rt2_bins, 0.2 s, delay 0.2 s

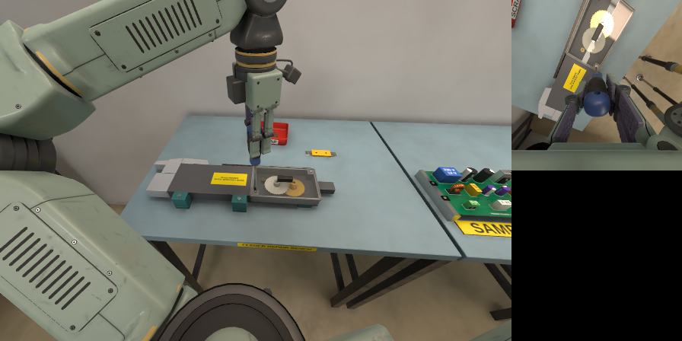R 546 -119 218, 0 0 -100, -99 -16 0, 31. Base. Head -17 45. Camera 233 -24 458, 68 -21 -71, -29 -96 0

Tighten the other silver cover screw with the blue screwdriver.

0 128 128 128 128 128 219 254 128 128 128 128 128
